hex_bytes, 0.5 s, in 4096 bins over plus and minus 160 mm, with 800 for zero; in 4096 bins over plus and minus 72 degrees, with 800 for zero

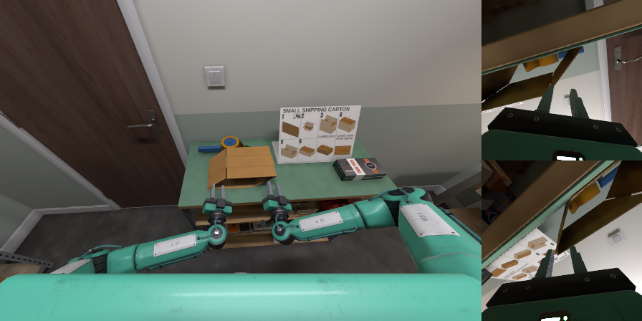R 145 617 402, -5 0 100, -90 -44 -5, 33. L -102 616 388, -8 0 100, -90 -43 -7, 33. Base. Head 0 48. Camera 691, 0 75 67, 100 0 0

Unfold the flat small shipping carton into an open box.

8B07D891B8077FC801B268B27D892D800800800B35800800800800800
